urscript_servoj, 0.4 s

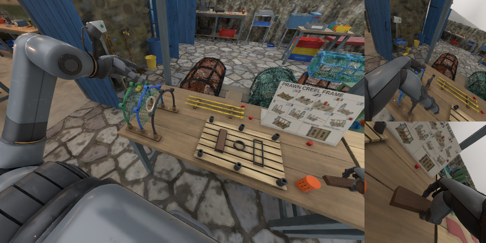R joints 4 51 -3 84 33 -47 6, 579 -577 76, 8 -24 -97, 99 -8 10, 18, tips 12 22 123, 26 69 124, 6 44 64, -13 41 58. L joints -13 57 53 129 -111 82 -101, 453 366 440, 58 -52 -63, -63 -78 6, 96, tips 17 13 122, 29 -106 123, 6 -107 125, -18 -107 121. Torso joints 705. Base. Camera 123 31 659, 61 28 -74, 42 -91 0
servoj([0.0736, 0.8929, -0.0479, 1.4701, 0.5846, -0.8117, 0.1132]) # right
rq_move(206) # right
set_thumb([0.012, 0.022, 0.123]) # right
set_index([0.026, 0.069, 0.124]) # right
set_middle([0.006, 0.044, 0.064]) # right
set_ring([-0.013, 0.041, 0.058]) # right
servoj([-0.2195, 0.9963, 0.9269, 2.2549, -1.9345, 1.4339, -1.7692]) # left
rq_move(0) # left
set_thumb([0.017, 0.013, 0.122]) # left
set_index([0.029, -0.106, 0.123]) # left
set_middle([0.006, -0.107, 0.125]) # left
set_ring([-0.018, -0.107, 0.121]) # left
set_torso([0.705])
set_base([0.000, 0.000, 0.0000])

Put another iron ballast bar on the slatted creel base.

servoj([0.1376, 1.0084, -0.0682, 1.5541, 0.9115, -0.8658, -0.1768]) # right
rq_move(245) # right
set_thumb([0.024, 0.067, 0.103]) # right
set_index([0.022, 0.023, 0.097]) # right
set_ring([-0.013, 0.042, 0.057]) # right
servoj([-0.2254, 0.9872, 0.9354, 2.2569, -1.9312, 1.4339, -1.7772]) # left
set_base([0.000, 0.000, 0.0006])
